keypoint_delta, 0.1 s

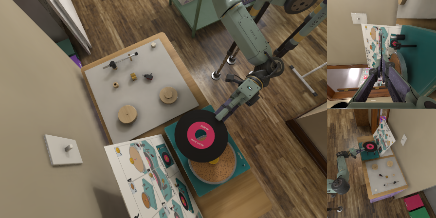R 172 538 135, -73 7 -68, 5 100 5, 1. Base. Camera 683, -4 96 29, 100 4 0

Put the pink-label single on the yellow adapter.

R511523471522501479521492478
